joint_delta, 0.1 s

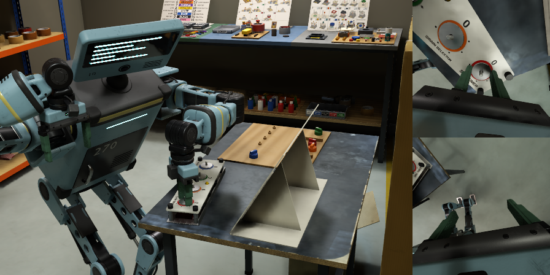R joints 160 69 -80 126 -53 115 -114, 337 -317 264, 0 -1 -100, 0 -100 1, 109. L joints 126 5 -86 86 -90 94 -30, 494 -51 57, 0 0 -100, 93 -37 0, 40. Torso joints 264. Base. Camera 1451 -956 776, -64 67 -37, 74 68 -4

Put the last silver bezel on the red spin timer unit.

L499500499500499499500510 B500500500
